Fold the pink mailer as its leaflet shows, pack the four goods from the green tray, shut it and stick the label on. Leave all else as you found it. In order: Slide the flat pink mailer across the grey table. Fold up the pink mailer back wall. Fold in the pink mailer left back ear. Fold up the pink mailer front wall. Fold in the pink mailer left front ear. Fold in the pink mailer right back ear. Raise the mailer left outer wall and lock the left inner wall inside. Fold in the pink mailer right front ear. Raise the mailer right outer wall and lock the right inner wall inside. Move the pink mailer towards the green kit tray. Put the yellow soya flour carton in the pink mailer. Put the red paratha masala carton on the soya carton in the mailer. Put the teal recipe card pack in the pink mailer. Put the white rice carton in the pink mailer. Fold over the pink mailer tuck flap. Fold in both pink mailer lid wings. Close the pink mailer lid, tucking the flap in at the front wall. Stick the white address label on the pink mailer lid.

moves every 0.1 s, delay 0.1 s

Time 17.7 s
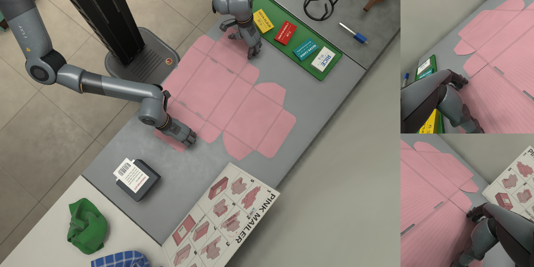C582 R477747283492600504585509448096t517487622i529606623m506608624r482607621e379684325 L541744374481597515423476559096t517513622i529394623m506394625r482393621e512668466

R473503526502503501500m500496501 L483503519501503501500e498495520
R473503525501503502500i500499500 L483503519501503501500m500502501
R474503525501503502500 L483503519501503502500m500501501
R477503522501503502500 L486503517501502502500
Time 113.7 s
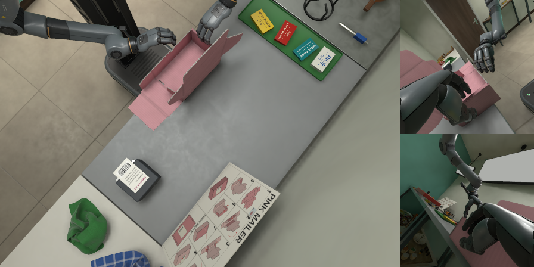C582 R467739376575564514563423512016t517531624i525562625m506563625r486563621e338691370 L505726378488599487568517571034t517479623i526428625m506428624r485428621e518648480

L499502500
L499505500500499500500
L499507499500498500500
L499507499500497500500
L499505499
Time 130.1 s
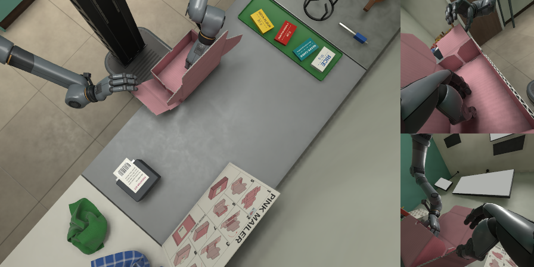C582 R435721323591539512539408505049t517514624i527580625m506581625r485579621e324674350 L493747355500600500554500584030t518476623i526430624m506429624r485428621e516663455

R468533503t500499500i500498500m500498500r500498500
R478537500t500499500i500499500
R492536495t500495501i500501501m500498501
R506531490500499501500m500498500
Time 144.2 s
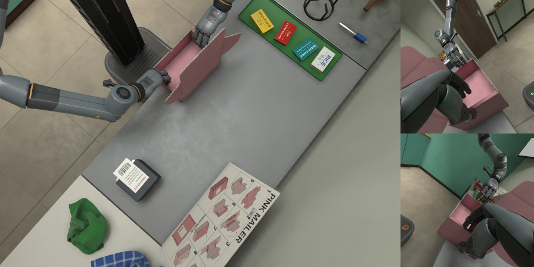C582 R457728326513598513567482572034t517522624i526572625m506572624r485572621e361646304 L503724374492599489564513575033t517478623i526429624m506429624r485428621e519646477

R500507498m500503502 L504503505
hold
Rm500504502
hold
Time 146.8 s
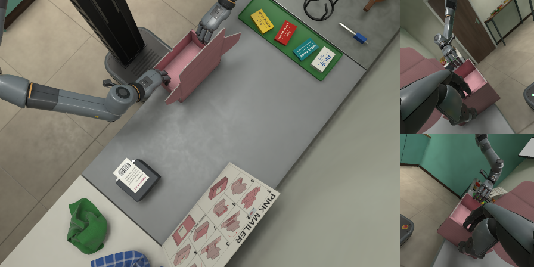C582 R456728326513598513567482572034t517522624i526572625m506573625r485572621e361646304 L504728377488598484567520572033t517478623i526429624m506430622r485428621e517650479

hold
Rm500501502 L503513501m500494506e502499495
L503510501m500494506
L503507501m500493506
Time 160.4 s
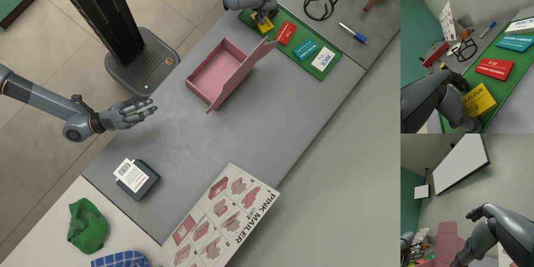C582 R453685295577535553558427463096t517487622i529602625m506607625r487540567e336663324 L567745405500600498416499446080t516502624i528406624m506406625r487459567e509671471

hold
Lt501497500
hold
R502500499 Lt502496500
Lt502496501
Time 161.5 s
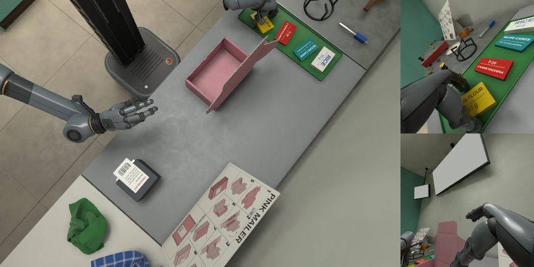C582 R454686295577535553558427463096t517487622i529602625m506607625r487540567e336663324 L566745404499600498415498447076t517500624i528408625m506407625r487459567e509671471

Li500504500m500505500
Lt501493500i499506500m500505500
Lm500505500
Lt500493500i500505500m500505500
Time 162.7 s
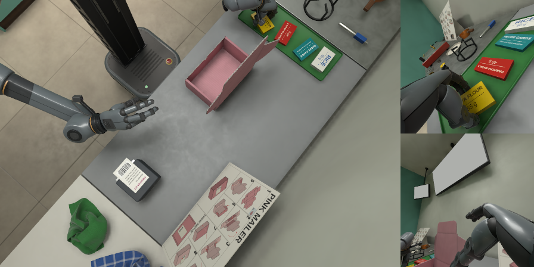C582 R454686295577535553558427463096t517487622i529602625m506607625r487540567e336663324 L567746405500600500415500447055t517491624i527420625m506420625r487459567e509671471

R500500500 Lt501488499i500506499m500506499r500500497
Lt501489499i499507499r500500497
hold
Lr500500497
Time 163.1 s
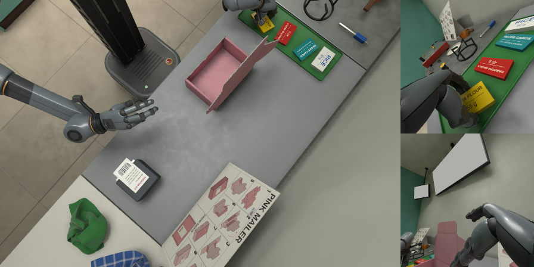C582 R454686295577535553558427463096t517487622i529602625m506607625r487540567e336663324 L567746405500600500415500447053t517489624i527420625m506420625r487459563e509671471

L499497499500501500500
L496481494500503500500e505492504
L492465488500505500500r500499497e508487506
L485464479500508500500
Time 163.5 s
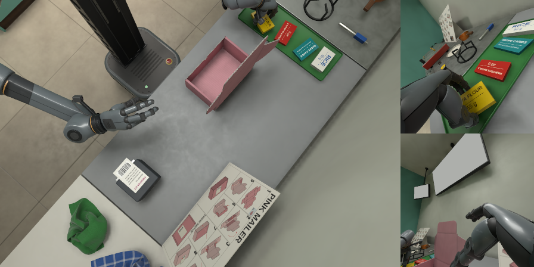C582 R454686295577535553558427463096t517487622i529602625m506607625r487540567e336663324 L565740403500600500414500449053t517490624i527420625m506420625r487459560e509670472

L479471471501512500500
L477479468501515500500
L479485469500517500500r500499499
L484490475500518500500
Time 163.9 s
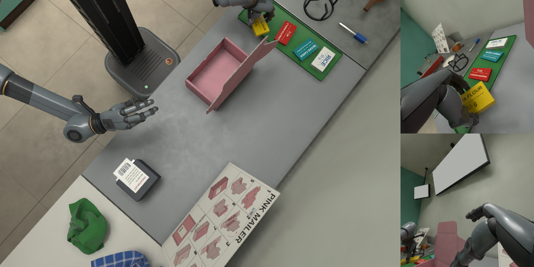C582 R454686295577535553558427463096t517487622i529602625m506607625r487540567e336663324 L556729391500600500406500467053t517490624i527420625m506420625r487458557e512667471

L489493483500519500500e504492503
L494495489500519500500e504489508
L497496492499519500500
L497496494500519500500
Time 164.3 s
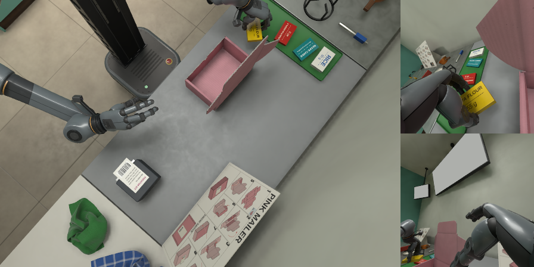C582 R454686295577535553558427463096t517487622i529602625m506607625r487540567e336663324 L552726384501600500400501491053t517490624i527420625m506420625r486457557e513664471

L497497494500519500500
L497496493500519500500
L498496494500519500500
L498496494500519501500
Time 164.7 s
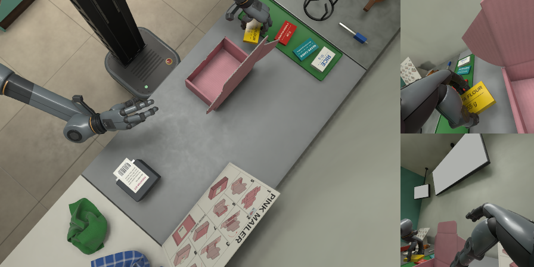C582 R454686295577535553558427463096t517487622i529602625m506607625r487540567e336663324 L551725381501600500403501523053t517490624i527420625m506420625r486457557e514661476

L498496494499519501500
L497496493499519500500e503488507
L496497492500519500500e504488504
L493497489500517500500
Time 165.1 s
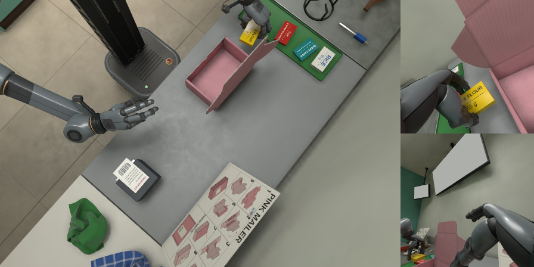C582 R454686295577535553558427463096t517487622i529602625m506607625r487540567e336663324 L550723379500600500412500547053t517490624i527420625m506420625r486457557e515656479

L488497484500514500500
L481497476500509500500
L473498469500505500500
L468498462500503500500
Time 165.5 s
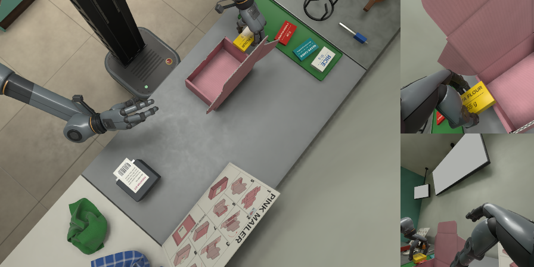C582 R454686295577535553558427463096t517487622i529602625m506607625r487540567e336663324 L543722370500600500424500565053t517490624i527420625m506420625r486457557e516655476

L465500459e500515465
L465504459e498515462
L467509462e494517462
L469519465e490520464
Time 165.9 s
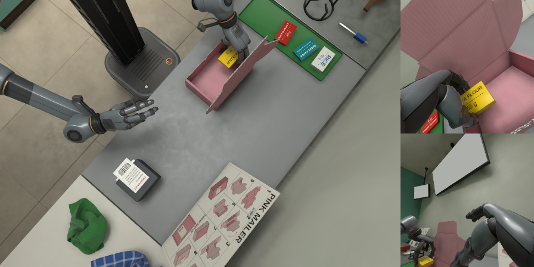C582 R454686295577535553558427463096t517487622i529602625m506607625r487540567e336663324 L528723353500600500425500566053t517490624i527420625m506420625r486457557e516662462

L474527470e487519468
L485531483e488516480
L495530495e491512492
L500530502e492511498
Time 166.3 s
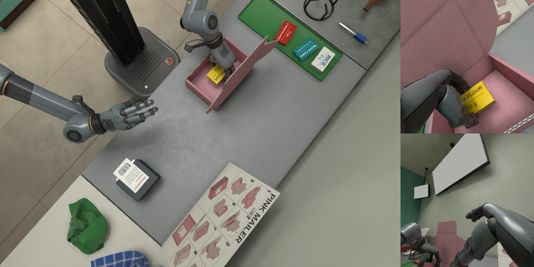C582 R454686295577535553558427463096t517487622i529602625m506607625r487540567e336663324 L519735342500600501425500566053t517490624i527420625m506420625r486457557e511670448

L501526502e493509498
L500521501
L500516500
L500508500
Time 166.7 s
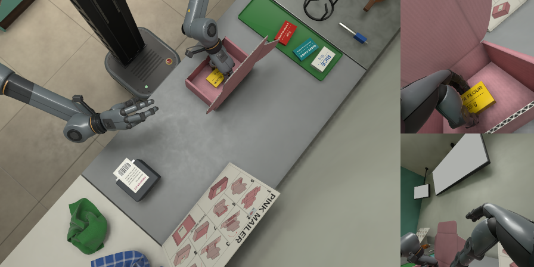C582 R454686295577535553558427463096t517487622i529602625m506607625r487540567e336663324 L519745343500600500425500566053t517490624i527420625m506420625r486457557e508674447

hold
L500501501
hold
Lt501491500i500504500m500504500
Lt500497500i500501500m500501500
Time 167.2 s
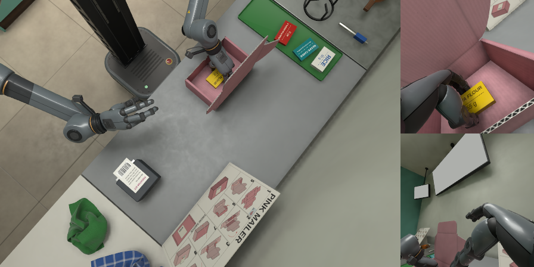C582 R454686295577535553558427463096t517487622i529602625m506607625r487540567e336663324 L519746343500600500425500566053t516490623i527421624m506420625r486457557e507674447

Lt500501500i500499500m500499500
Lt500501500i500499500m500499500
Lt500502500i500498500m500498500
Lt500502500i500498500m500498500
Lt500506500i501493500m500493500r500501502
Lt500509500i501489500m500490500r500501505
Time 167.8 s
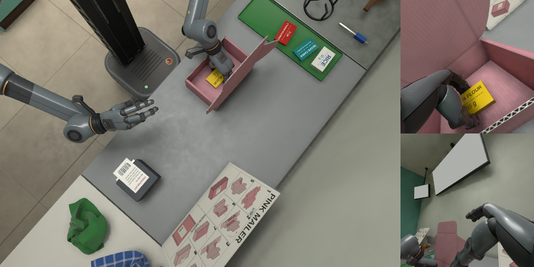C582 R454686295577535553558427463096t517487622i529602625m506607625r487540567e336663324 L519747343500600500425500566058t516492623i527418625m506418625r486457557e507675447

Lt500506500i501491500r500501505
Lr500501505
L500496500r500501505
L501477500t501500500r500501505
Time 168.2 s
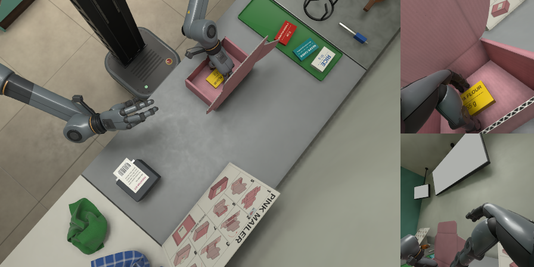C582 R454686295577535553558427463096t517487622i529602625m506607625r487540567e336663324 L519746343500600500425500566074t516499624i528408625m506408625r487459561e507675447

L502458501t501501500i500499500m500499500
L504453506e515481510
L509460512t500502500i500497500m500497500e515480514
L517471520500499500500t500502500
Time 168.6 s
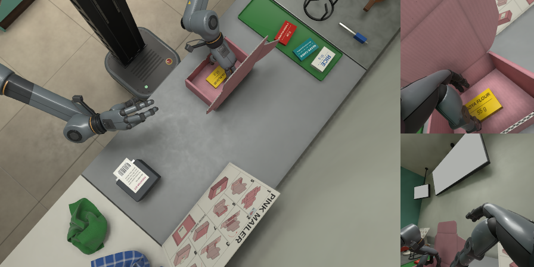C582 R454686295577535553558427463096t517487622i529602625m506607625r487540567e336663324 L520732344500600500425500566076t517500624i528407625m506407625r487460567e511670450

L525482529t500502500m500497500
L531491536500499500500t500503500i500497500m500497500
L535496539500499500500e505483536
L536500541500498500500t500504500i500496500m500496500e503482535
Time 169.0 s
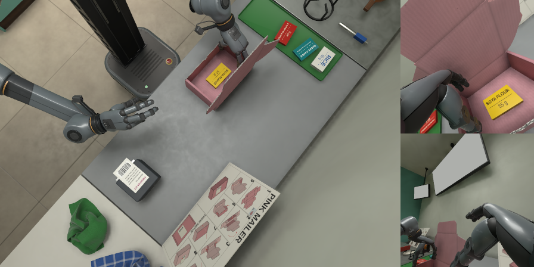C582 R454686295577535553558427463096t517487622i529602625m506607625r487540567e336663324 L530723355501600500424501565082t517503623i528404625m506404625r487460567e515663462

L537502540500498500500i500498500e501483532
L537504540500498500500
L537505539500497500500
L538507539500497500500
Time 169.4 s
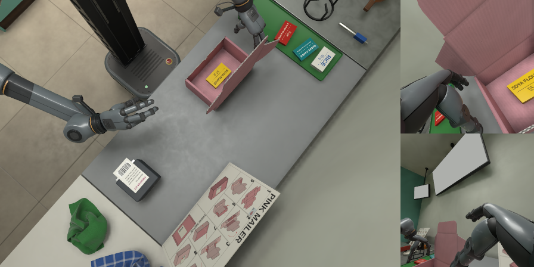C582 R454686295577535553558427463096t517487622i529602625m506607625r487540567e336663324 L546724373500600499423501563089t517506623i528401625m506400625r487460567e516656477

L538508538501497500500
L539508534500497500500
L541509527500496500500e501492504
L543511516500496500500
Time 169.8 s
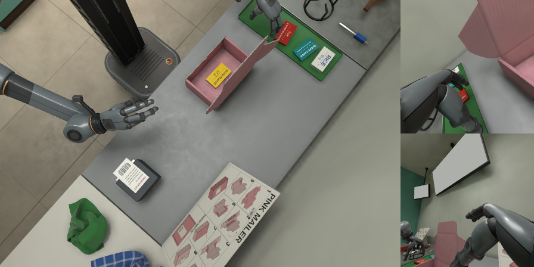C582 R454686295577535553558427463096t517487622i529602625m506607625r487540567e336663324 L563727388500600500420500560090t517507623i528401625m506400625r487460567e515651485

L547512506500496500500
L549514498500496500500
L546513493500496499500
L528508493500497499500
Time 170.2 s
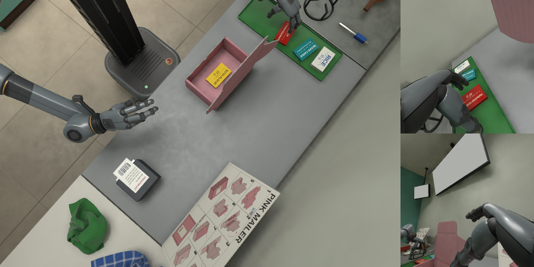C582 R454686295577535553558427463096t517487622i529602625m506607625r487540567e336663324 L583733392499600500416500555090t517507623i528401625m506400625r487460567e517653477

L509502497
hold
hold
hold
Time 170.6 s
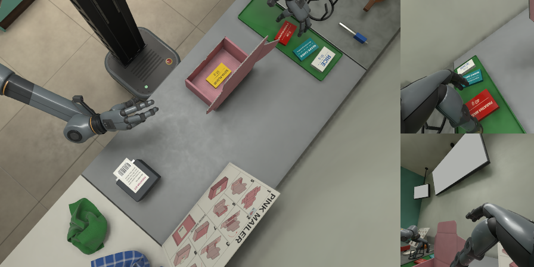C582 R454686295577535553558427463096t517487622i529602625m506607625r487540567e336663324 L591734390500600500415500553090t517507623i528401625m506400625r487460567e518655470

hold
L501502499
hold
hold
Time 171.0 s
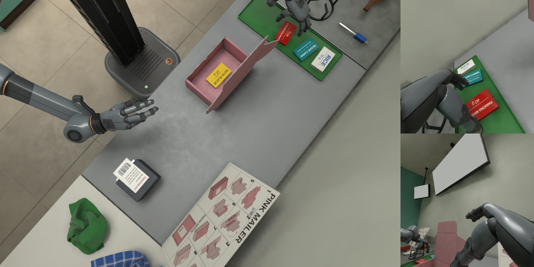C582 R454686295577535553558427463096t517487622i529602625m506607625r487540567e336663324 L591734390500600500415501553090t517507623i528401625m506400625r487460567e518655470

hold
L498510497
L497519494
L498521495
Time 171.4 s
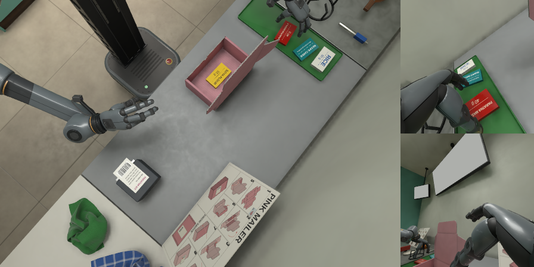C582 R454686295577535553558427463096t517487622i529602625m506607625r487540567e336663324 L591736390501600500415501553090t517506623i528401625m506400625r487460567e518656469

L500516498
L499514500
L499512501
L500507501
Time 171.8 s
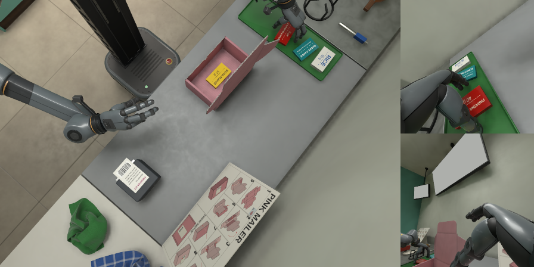C582 R454686295577535553558427463096t517487622i529602625m506607625r487540567e336663324 L590744388500600500415500553090t517507623i528401625m506400625r487460567e516661466

hold
hold
hold
hold
hold
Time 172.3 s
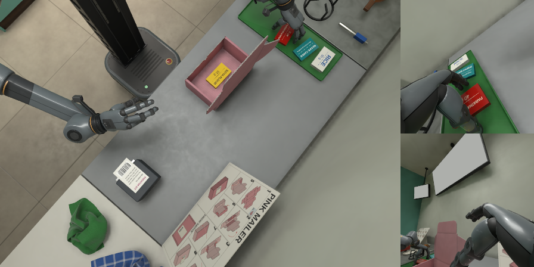C582 R454686295577535553558427463096t517487622i529602625m506607625r487540567e336663324 L590746389500600500415501553090t517507623i528401625m506400625r487460567e516662465

R499500501 L500499500
hold
L500499500
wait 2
L500501500
L500502500t500497500i500503500m500502500
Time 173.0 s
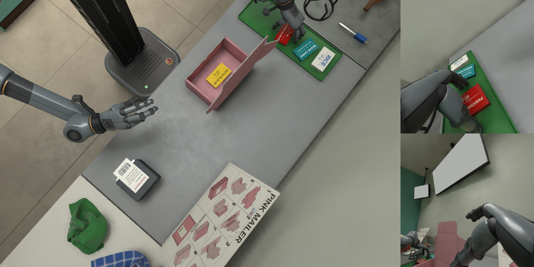C582 R454686295577535553558427463096t517487622i529602625m506607625r487540567e336663324 L590746389500600500415501553090t517507623i528401625m506400625r487460567e516662465

L500502500t500494500i500505500m500504500
hold
Lt500495500i500505500m500504500
Lt500495500i500505500m500504500
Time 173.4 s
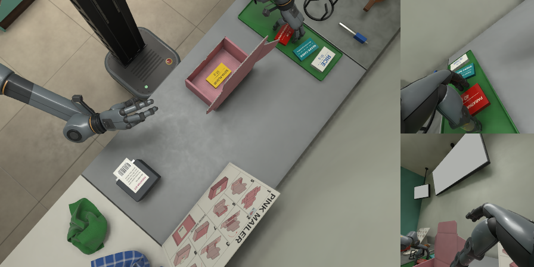C582 R454686295577535553558427463096t517487622i529602625m506607625r487540567e336663324 L590746389500600500415501553080t517501624i528406625m506404625r487460567e516662465

Lt500495500i500505500m500504500
Lt500495500i500505500m500504500
Lt500495500i500505500m500505500
Lt500495500i500505500m500505500
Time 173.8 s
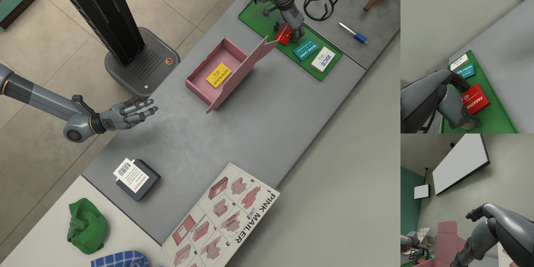C582 R454686295577535553558427463096t517487622i529602625m506607625r487540567e336663324 L590746389500600500415501553070t517496624i527411625m506408625r487460567e516662465

Lt500495500i500505500m500505500
Lt500496500i500505500m500505500
Lt500496500i500505500m500505500
Lt500496500i500505500m500505500
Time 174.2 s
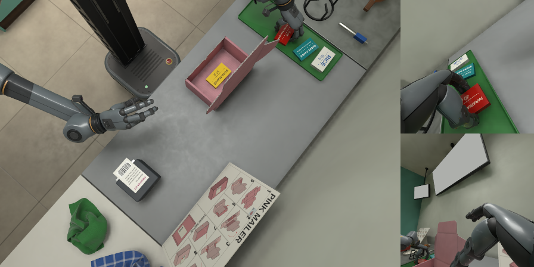C582 R454686295577535553558427463096t517487622i529602625m506607625r487540567e336663324 L590746389500600500415501553058t517490624i527417625m506414625r487460567e516662465

Lt500501500i500499500m500505500
Li500499500m500506500
Lt500499500i500501500m500501500
Lt500493500i500503500m500501499r500500499
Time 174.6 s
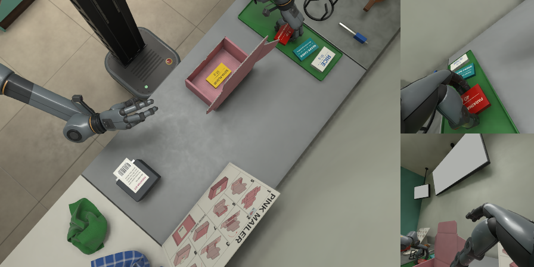C582 R454686295577535553558427463096t517487622i529602625m506607625r487540567e336663324 L590746389500600500415501553057t517492624i527418625m506419625r487460567e516662465

Lt500488500i500505500m500502499r500500497
Lt500487500i500505500m500504499
Lt501489499m500505499r500500497
Li499507499m500506499r500500497
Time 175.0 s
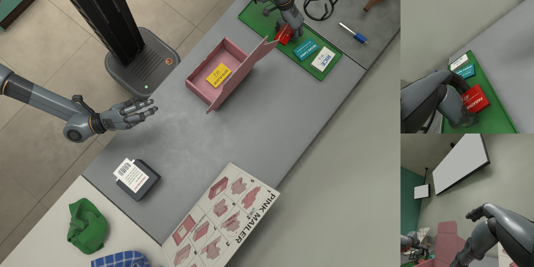C582 R454686295577535553558427463096t517487622i529602625m506607625r487540567e336663324 L590746389500600500415501553053t516488624i527419625m506418625r487460564e516662465

Lr500500497
Lr500500497
L499497501
L494482502t501489499i500505500r500499497
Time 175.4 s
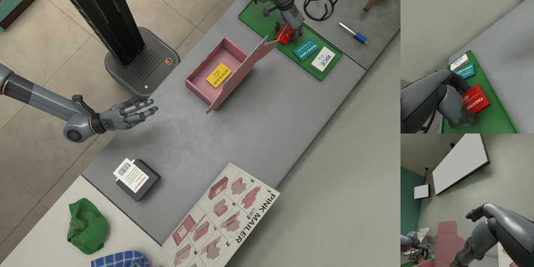C582 R454686295577535553558427463096t517487622i529602625m506607625r487540567e336663324 L590746389500600500415501553053t517489624i527420624m506419625r487460560e516662465

L488466504500501500500e506479524
R499499501 L478465507500502500500
L467472509500503501500r500499498
L459480507500504501500
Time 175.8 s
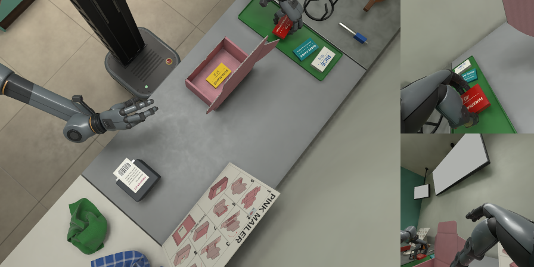C582 R454686295577535553558427463096t517487622i529602625m506607625r487540567e336663324 L585735390501600500416501554053t517489623i527419625m506419625r487459558e517655474

L456484501500505500500
L457488491501505501500
L459488480501505501500
L461489471500505501500e503501493
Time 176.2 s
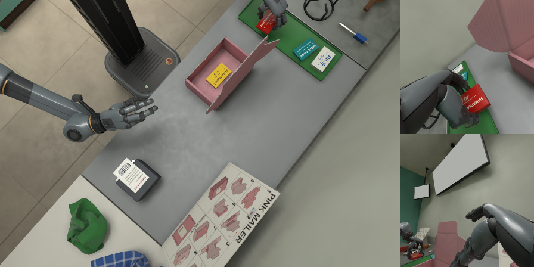C582 R454685295577535553558427463096t517487622i529602625m506607625r487540567e336663324 L565727390501600500420500560053t517489623i527419625m506419625r487458557e515650485

L462491465500505500500e504505486
L463492462500504500500e504510481
L463493462500503501500e503514477
L465495462500502501500e502516474
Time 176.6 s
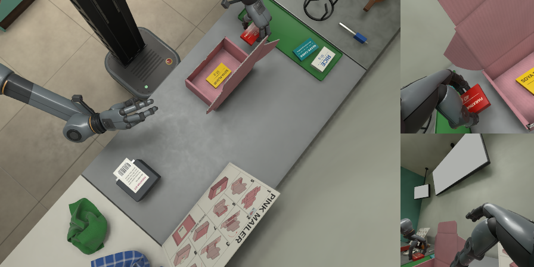C582 R454686295577535553558427463096t517487622i529602625m506607625r487540567e336663324 L548723375501600500424500565053t517489623i527419625m506419625r487458557e516653480

L465496461e502515470
L465498460500501500500e500516467
L466500460e498516464
L467505462e496515464
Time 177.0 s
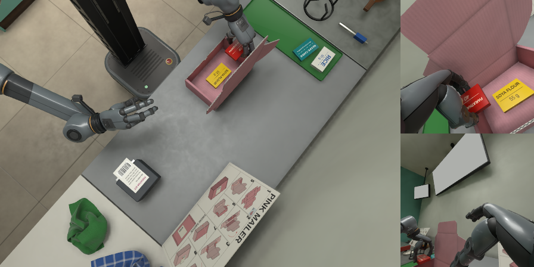C582 R454686295577535553558427463096t517487622i529602625m506607625r487540567e336663324 L535722360500600500425500566053t517489623i527419625m506419625r487458557e516660467

L469510465
L472519468
L476528473
L486534484
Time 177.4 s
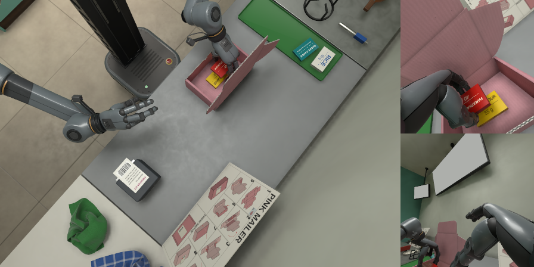C582 R454686295577535553558427463096t517487622i529602625m506607625r487540567e336663324 L520728343500600500425500566053t517489623i527419625m506419625r487458557e513667451

L496536495
L500531501e493508497
L500521502
L501510501
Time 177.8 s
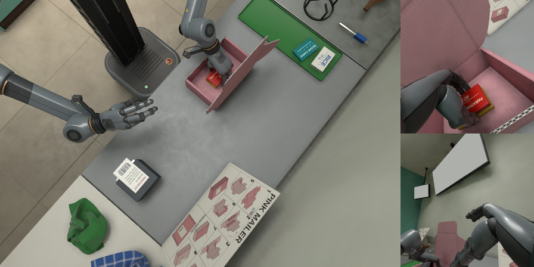C582 R454686295577535553558427463096t517487622i529602625m506607625r487540567e336663324 L517742341500600500425500566053t517489623i527419625m506419625r487458557e508673446

hold
hold
hold
Lt501492500i500504500m500503500r500499500
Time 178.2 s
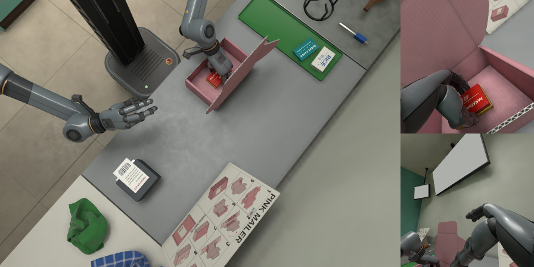C582 R454686295577535553558427463096t517487622i529602625m506607625r487540567e336663324 L517743341500600500425501566053t517489623i527419625m506419624r487458557e507674445

Lt500497500i500501500m500501500r500499500
Lt500501500i500499500m500499500r500501500
Lt500501500i500499500m500499500r500501500
Lt500502500i500498500m500498500
Lt500502500i500497500m500498500
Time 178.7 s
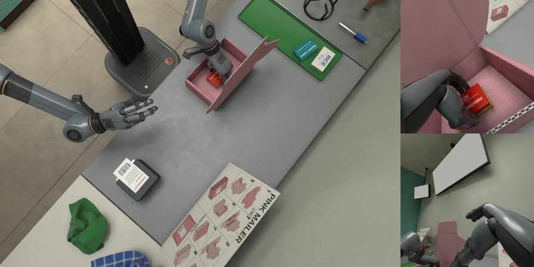C582 R454686295577535553558427463096t517487622i529602625m506607625r487540567e336663324 L517743341500600500425500566056t517491623i527418625m506418625r487458557e507674445

Lt500505500i501494500m500494500r500500502
Lt500509500i501490500m500490500r500501505
Lt500507500i501492500r500501505
Lm500495500r500501506
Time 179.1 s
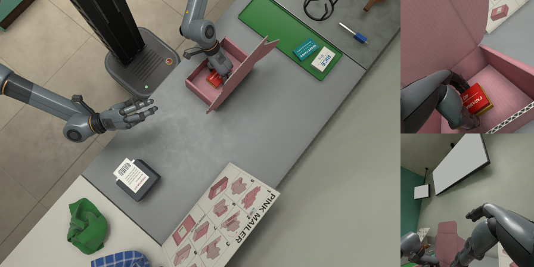C582 R454686295577535553558427463096t517487622i529602625m506607625r487540567e336663324 L517744341500600500425500566063t516494623i527414625m506414625r487458557e507674445

Lr500501505
Lr500500504
L500496500r500500503
L501478502
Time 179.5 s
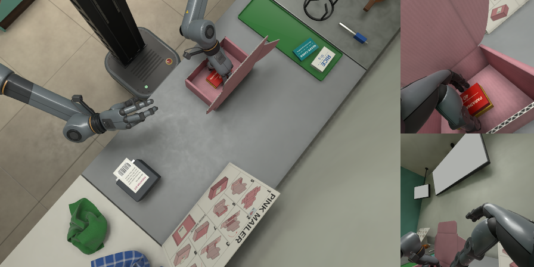C582 R454686295577535553558427463096t517487622i529602625m506607625r487540567e336663324 L517743341500600500425500566075t516499623i528408625m506407625r487460565e507674445

L503460504m500499500
L508458510
L514465516t500501500i500499500e515481518
L522476525500501500500m500499500
